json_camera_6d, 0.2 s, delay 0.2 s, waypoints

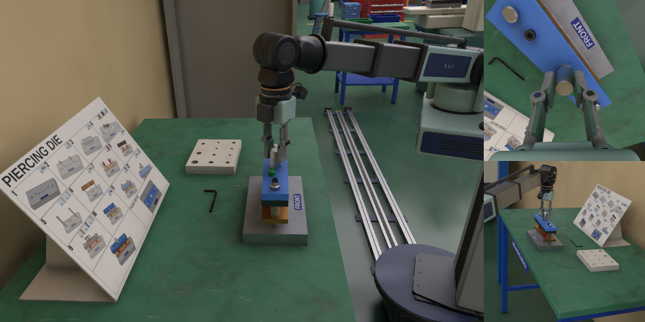R 77 -18 870, 4 89 46, 76 28 -59, 24. Base. Camera 556, -4 -89 -46
{"arm": {"position": [0.077, -0.018, 0.870], "rotation": [0.653, -0.374, 0.658, 0.756, 0.275, -0.594], "gripper": 0.024}, "base": [0.000, 0.000, 0.000]}

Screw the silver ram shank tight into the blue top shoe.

{"arm": {"position": [0.077, -0.020, 0.869], "rotation": [0.648, -0.376, 0.663, 0.761, 0.272, -0.589], "gripper": 0.031}, "base": [0.000, 0.000, 0.000]}
